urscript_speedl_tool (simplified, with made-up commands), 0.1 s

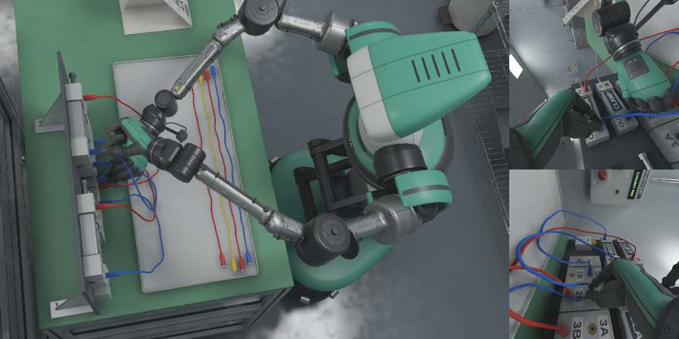R -152 1486 540, -79 49 -36, 19 -37 -91, 0, tips 18 41 125, 17 57 127, 7 45 63, -10 42 56, -22 42 51. L -150 1330 550, -84 52 -16, 19 0 -98, 0, tips 11 -41 124, 17 -49 125, 7 -44 67, -10 -42 60, -22 -41 54. Base. Camera 1592, 12 93 36, 99 -13 0

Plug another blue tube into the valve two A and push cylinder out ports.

right: speedl(in_tool([-0.009, 0.003, -0.006, 0.00, 0.00, 0.00]), a=5)
right: rq_move(255)
right: set_thumb([0.000, 0.000, 0.000])
right: set_index([0.000, 0.000, 0.000])
right: set_middle([0.000, 0.000, 0.000])
right: set_ring([0.000, 0.000, 0.000])
right: set_little([0.000, 0.000, 0.000])
left: speedl(in_tool([0.000, 0.000, 0.000, 0.00, 0.00, 0.00]), a=5)
left: rq_move(254)
left: set_thumb([0.000, 0.000, 0.000])
left: set_index([0.000, 0.000, 0.000])
left: set_middle([0.000, 0.000, 0.000])
left: set_ring([0.000, 0.000, 0.000])
left: set_little([0.000, 0.000, 0.000])
set_base([0.000, 0.000, 0.00])
